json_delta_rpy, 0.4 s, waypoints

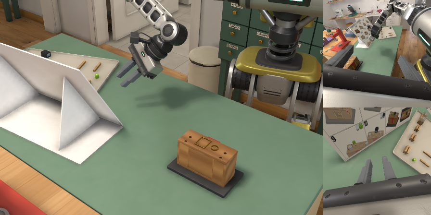R 373 -421 112, 25 -67 -70, -62 -67 41, 26. L 268 106 363, 9 -96 -25, -92 1 -38, 110. Base. Camera 1322 32 734, -78 -27 -57, -33 94 0

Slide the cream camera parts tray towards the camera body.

{"right": {"position": {"x": -54.9, "y": -64.6, "z": -16.0}, "rotation": {"roll": 13.8, "pitch": -0.6, "yaw": 21.4}}, "left": {"position": {"x": 0.0, "y": -0.2, "z": 0.7}}, "base": {"forward": 0.1, "left": 0.0, "turn_left": 0.0}}
